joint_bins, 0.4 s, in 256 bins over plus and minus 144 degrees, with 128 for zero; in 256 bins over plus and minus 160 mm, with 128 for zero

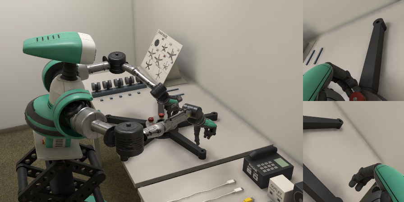R joints 123 71 -114 102 92 -46 6, 580 -296 101, 1 1 -100, 91 43 1, 52, tips 15 13 124, 24 80 125, 7 81 125, -10 41 66, -21 39 59. L joints 106 11 -100 88 59 -96 114, 565 -8 60, 0 0 -100, -81 -59 0, 21, tips 15 -28 124, 24 -63 125, 6 -64 125, -10 -43 56, -22 -42 51. Torso joints 168. Base. Camera -69 -1395 954, 31 83 -46, 93 -37 -3

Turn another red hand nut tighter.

128 128 128 128 128 128 128 138 128 128 128 128 128 128 128 128 128 128 128 128 128 128 128 129 136 127 136 125 142 111 15 128 128 128 128 128 128 128 128 128 128 128 128 128 128 128 128 128 128 128
